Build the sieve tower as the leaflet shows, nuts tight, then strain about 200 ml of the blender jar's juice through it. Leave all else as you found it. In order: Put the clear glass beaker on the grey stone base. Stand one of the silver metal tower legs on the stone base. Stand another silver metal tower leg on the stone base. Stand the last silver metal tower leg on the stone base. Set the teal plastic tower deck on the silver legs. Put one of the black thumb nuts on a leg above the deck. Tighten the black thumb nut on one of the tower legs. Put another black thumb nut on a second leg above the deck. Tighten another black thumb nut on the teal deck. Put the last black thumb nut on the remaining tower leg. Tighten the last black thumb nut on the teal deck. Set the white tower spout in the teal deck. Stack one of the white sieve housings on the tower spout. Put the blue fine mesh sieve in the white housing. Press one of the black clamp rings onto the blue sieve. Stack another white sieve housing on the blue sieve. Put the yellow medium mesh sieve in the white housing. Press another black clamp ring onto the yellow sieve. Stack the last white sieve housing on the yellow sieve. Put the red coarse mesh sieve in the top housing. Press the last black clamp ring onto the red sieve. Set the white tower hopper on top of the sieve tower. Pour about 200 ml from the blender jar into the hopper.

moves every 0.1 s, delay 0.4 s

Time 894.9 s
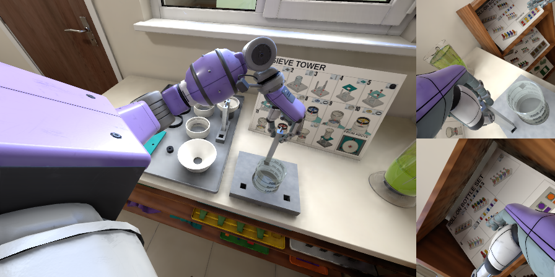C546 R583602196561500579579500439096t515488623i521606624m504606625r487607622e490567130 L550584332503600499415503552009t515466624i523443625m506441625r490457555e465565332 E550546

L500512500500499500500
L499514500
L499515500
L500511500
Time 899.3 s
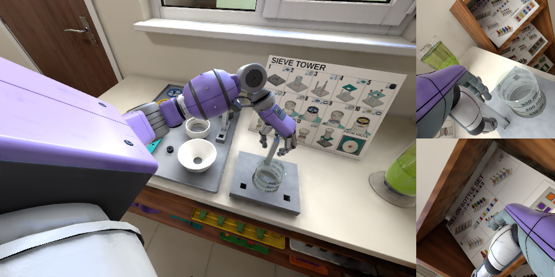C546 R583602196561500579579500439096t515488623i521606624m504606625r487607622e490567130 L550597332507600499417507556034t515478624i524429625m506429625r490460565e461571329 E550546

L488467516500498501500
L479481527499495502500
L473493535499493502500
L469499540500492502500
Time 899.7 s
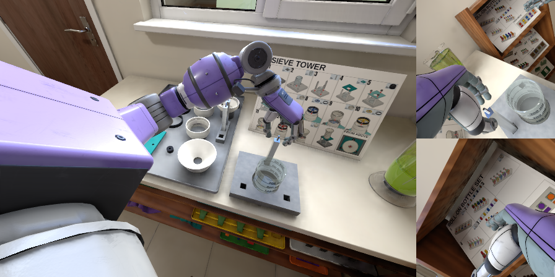C546 R583602196561500579579500439096t515488623i521606624m504606625r487607622e490567130 L550582332508600499417507556034t515478624i524429625m506429625r490460566e463567332 E550546

L469501540500492502500
L469501540500492502500
L469501542501492503500
L469501541501492503500
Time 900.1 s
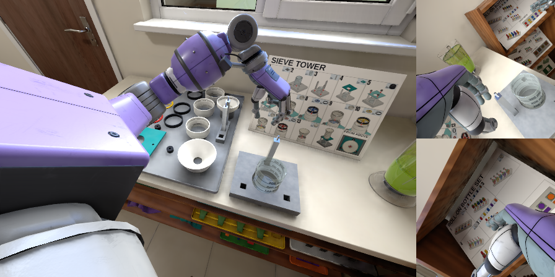C546 R583602196561500579579500439096t515488623i521606624m504606625r487607622e490567130 L540576345505600499413505549034t515478624i524429625m506429625r490460566e459561334 E550546

L468501542500492502500
L473504534500493502500
L482508524500495502500
L492509512
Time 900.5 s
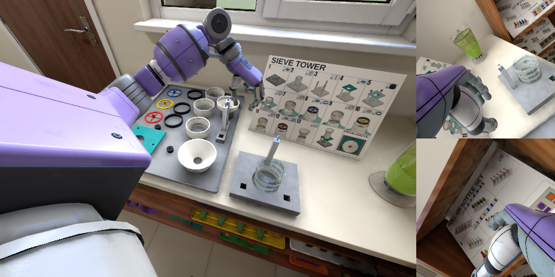C546 R583602196561500579579500439096t515488623i521606624m504606625r487607622e490567130 L527576362502600500408502538034t515478624i524429625m506429625r490460566e451557335 E550546

hold
L500502500
hold
hold
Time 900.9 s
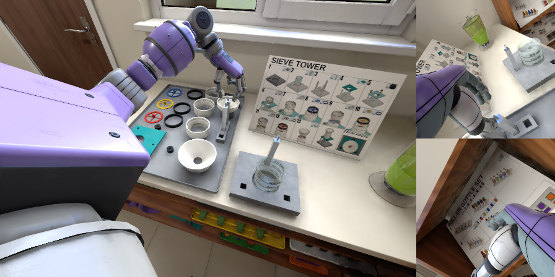C546 R583602196561500579579500439096t515488623i521606624m504606625r487607622e490567130 L517578375500600499405500530034t515478624i524429625m506429625r490460566e448554335 E550546

L500510499501499500500
L499520499e491504496
L499527499
L499527500
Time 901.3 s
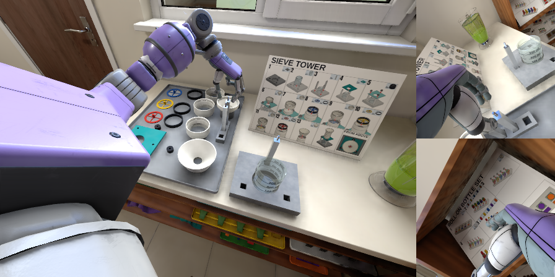C546 R583602196561500579579500439096t515488623i521606624m504606625r487607622e490567130 L517579375500600499405500530034t515478624i524429625m506429625r490460566e448554335 E550546

L500522500
L500514501
L500507500
hold
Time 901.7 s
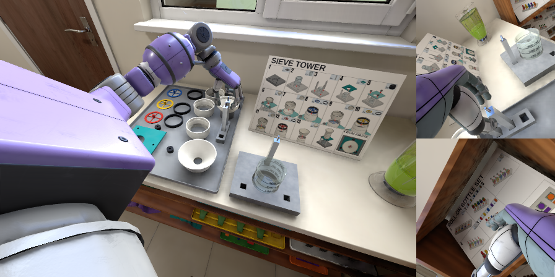C546 R583602196561500579579500439096t515488623i521606624m504606625r487607622e490567130 L517588375499600500404499529034t515478624i524429625m506429625r490460566e446556334 E550546

hold
hold
Lt500495500i500505500m500505500
hold
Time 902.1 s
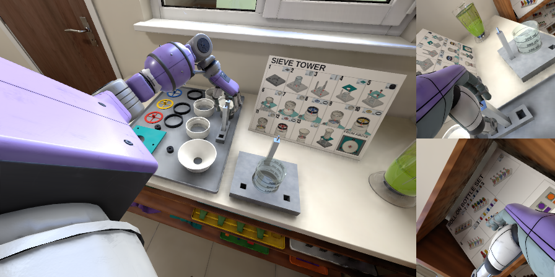C546 R583602196561500579579500439096t515488623i521606624m504606625r487607622e490567130 L516593375499600500404499529034t515478624i524429625m506429625r490460566e446558333 E550546

Li500505500m500505500
Lt500496500i500505500m500506500
Lt500496500i500505500m500505500
Li500505500m500506500
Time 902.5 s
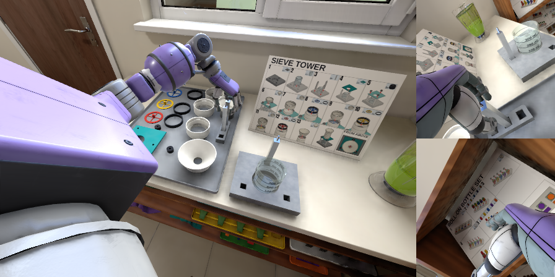C546 R583602196561500579579500439096t515488623i521606624m504606625r487607622e490567130 L516593375500600500404499529029t515476624i524431625m506431626r490460566e446558333 E550546

Lt499496500i500505500m500506500
Lt499496500i500505500m500506500
Lt499500500i500505500m500501499
Lt500498500i500501500m500502499
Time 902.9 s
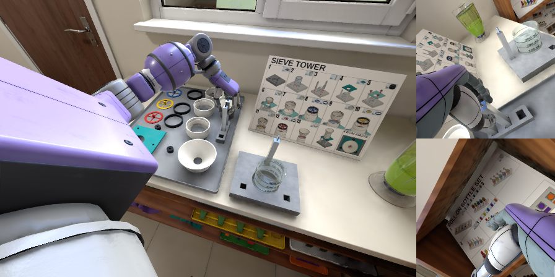C546 R583602196561500579579500439096t515488623i521606624m504606625r487607622e490567130 L516593375500600500404499529018t516471624i524437625m506438626r490460566e446558333 E550546

Lt500493498i499502499m500504498
Lt501488497i499503499m500506498r500500497
Lt501487496i499505498m499507497
Lr500500497
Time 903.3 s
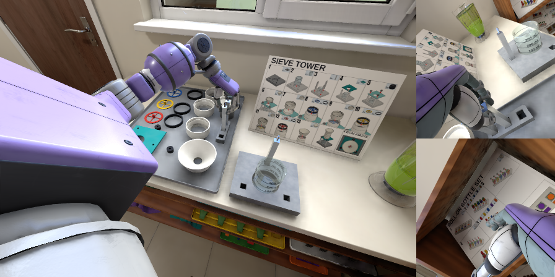C546 R583602196561500579579500439096t515488623i521606624m504606625r487607622e490567130 L516593375500600500404500529014t515470625i524442626m506442626r490460566e446558333 E550546

L500498500t501488497i499506498r500500497
L500494500
L500480500r500500497
L500460500t501490497i499505499m500506498r500499497
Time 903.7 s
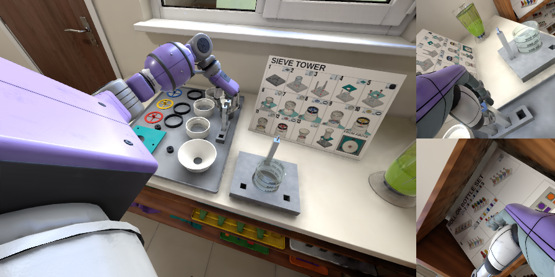C546 R583602196561500579579500439096t515488623i521606624m504606625r487607622e490567130 L516593375500600500404499529011t515468624i524442625m506442626r490460563e446558333 E550546

L500446500t500491498i499504499
L500443500t499491497m500507497r500499498
L500445498t499490497r500499498
L501445494t499489497i499504499m500508497
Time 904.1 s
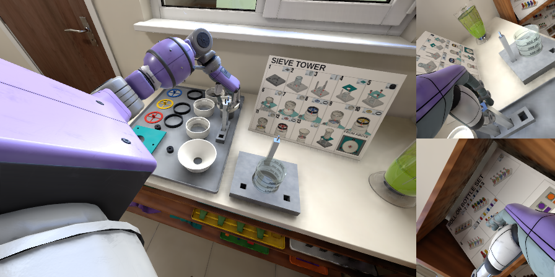C546 R583602196561500579579500439096t515488623i521606624m504606625r487607622e490567130 L516587375500600500404500529010t516467624i524443625m506442626r490460560e446557333 E550546

L504460481500502499500r500499499
L509482462500504499500r500499499
L513500450500505500500i499503498e484508495
L516505445499505499500
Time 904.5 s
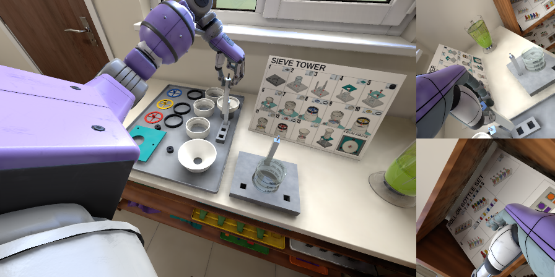C546 R583602196561500579579500439096t515488623i521606624m504606625r487607622e490567130 L516563375500600500404499529009t516467624i524444625m506442626r490458557e450549337 E550546

L519506447499505499500
L522506447499506499500
L524506448499506499500t498490496
L526506449499506499500
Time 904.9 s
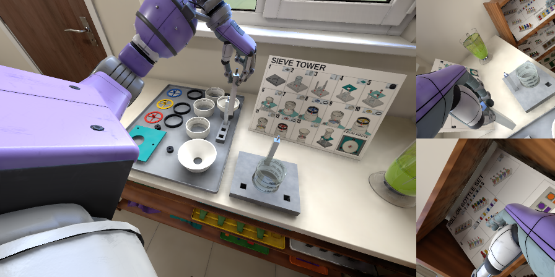C546 R583602196561500579579500439096t515488623i521606624m504606625r487607622e490567130 L521556358500600501406500535009t516467624i524444625m506443626r490457556e448547337 E550546

L529505452499505499500
L532505452499505499500
L534505454499506499500
L536504456499506499500
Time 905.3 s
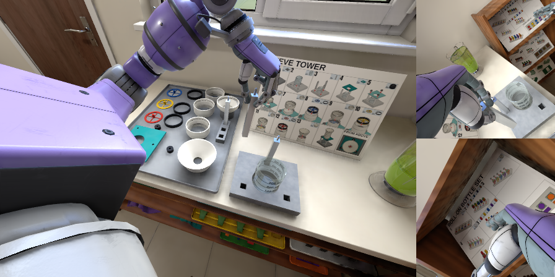C546 R583602196561500579579500439096t515488623i521606624m504606625r487607622e490567130 L530559336501600501409501542009t516467624i524444625m506443626r490457556e449552336 E550546

L536507460500505499500t497490497m500508496
L535513463500504499500
L528525471499504499500
L516542485
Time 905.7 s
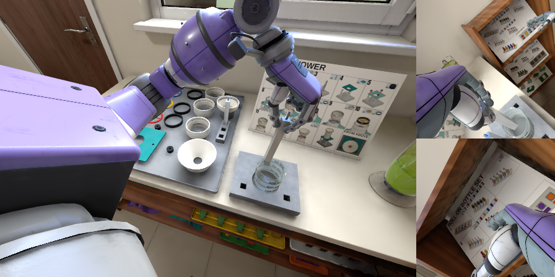C546 R583602196561500579579500439096t515488623i521606624m504606625r487607622e490567130 L544561315502600500413502549009t516467624i524444625m506443626r490457555e462556336 E550546

L505547496
L500539499
L500524500
L500510500i500502500
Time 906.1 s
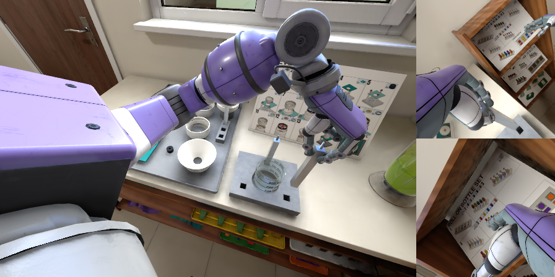C546 R582602196561500579579500439096t515488623i521606624m504606625r487607622e489567130 L557569301503600499416503555009t515467624i524444624m506442626r490457555e478561333 E550546

hold
hold
hold
L500507500501500500500
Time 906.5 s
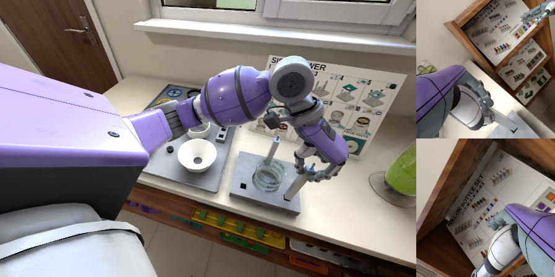C546 R583602196561500579579500439096t515488623i521606624m504606625r487607622e490567130 L558583301503600499416503555009t515467624i524444624m506442626r490457555e474569330 E550546

L501513500502500501500
L501514500
L500513500501500500500
L499514500
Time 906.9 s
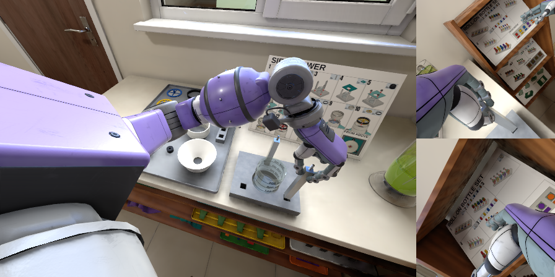C546 R583602196561500579579500439096t515488623i521606624m504606625r487607622e490567130 L558584301503600499416503555009t515467624i524444625m506442626r490457555e473570330 E550546

L499516500
L499511501
L499506501
hold
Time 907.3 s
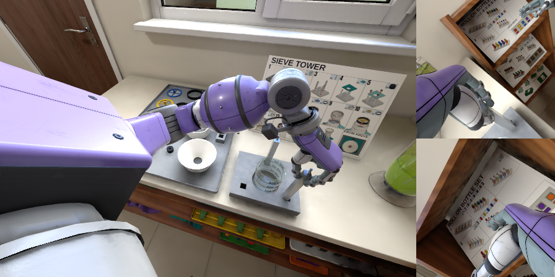C546 R583602196561500579579500439096t515488623i521606624m504606625r487607622e490567130 L558589301503600501416502555008t514467624i524445625m507442626r490457555e472571329 E550546

hold
L500496500
L500489500
L500483500t500490497i500499500m499510495
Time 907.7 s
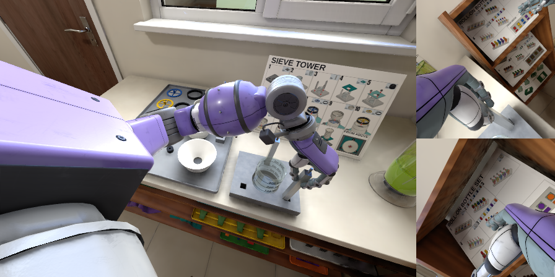C546 R583602196561500579579500439096t515488623i521606624m504606625r487607622e490567130 L558592301503600501416502555008t514466624i524446625m507442626r490457555e471573328 E550546

L500482500
L500489500
L500496500t500491498i499503499
hold
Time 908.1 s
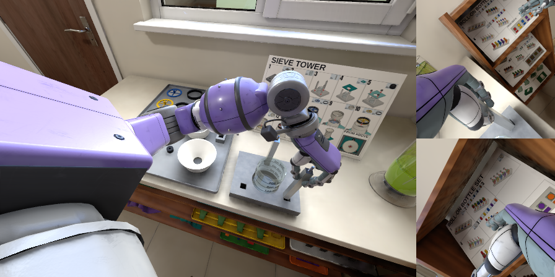C546 R583602196561500579579500439096t515488623i521606624m504606625r487607622e490567130 L558589301503600501416502555008t514467624i524446625m507442626r490457555e472572328 E550546

hold
L499508499500502498500
L498515499500504496500
L498516499500504497500t500489497i500501500
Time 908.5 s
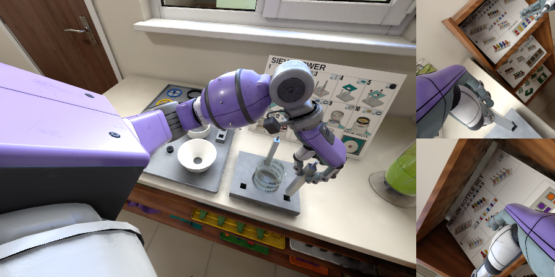C546 R583602196561500579579500439096t515488623i521606624m504606625r487607622e490567130 L558585301503600501416502555008t515467624i523446624m506442626r490457555e473570329 E550546

L499513499500502498500
L500512500500501499500
L500512500
L500514500
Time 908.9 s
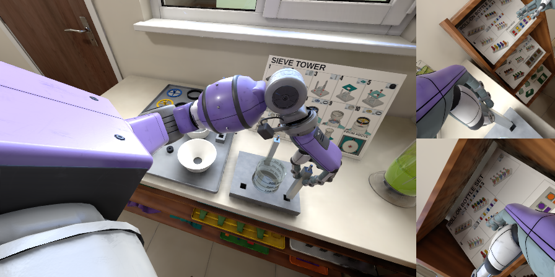C546 R583602196561500579579500439096t515488623i521606624m504606625r487607622e490567130 L558589300506600501418504558008t515467624i523446624m506442626r490457555e471572329 E550546

L500515500m500507497
L500510500
L499506500
hold
